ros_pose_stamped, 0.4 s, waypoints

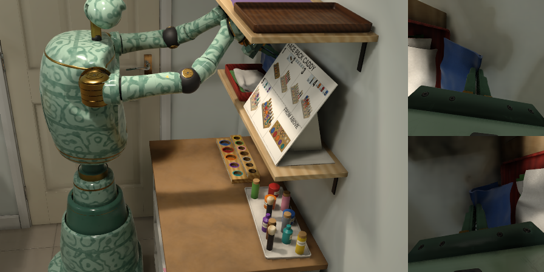R 732 -64 1308, 86 0 -50, -50 2 -86, 4. L 732 108 1315, 87 0 -50, 50 -2 87, 5. Base. Camera 154 -1751 1896, 16 86 -48, 99 -16 4
right_pose: {position: {x: 0.7318, y: -0.0640, z: 1.3081}, orientation: {x: -0.606, y: 0.620, z: -0.350, w: 0.356}}
right_gripper: {position: 0.0041}
left_pose: {position: {x: 0.7316, y: 0.1084, z: 1.3150}, orientation: {x: 0.618, y: 0.607, z: 0.357, w: 0.350}}
left_gripper: {position: 0.0050}
base: {forward: 0.0000, left: 0.0000, turn_left: 0.000}

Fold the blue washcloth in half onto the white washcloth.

right_pose: {position: {x: 0.7316, y: -0.0639, z: 1.2985}, orientation: {x: -0.607, y: 0.622, z: -0.347, w: 0.353}}
right_gripper: {position: 0.0012}
left_pose: {position: {x: 0.7313, y: 0.1076, z: 1.3055}, orientation: {x: 0.621, y: 0.610, z: 0.352, w: 0.344}}
left_gripper: {position: 0.0042}
base: {forward: 0.0000, left: 0.0001, turn_left: 0.000}
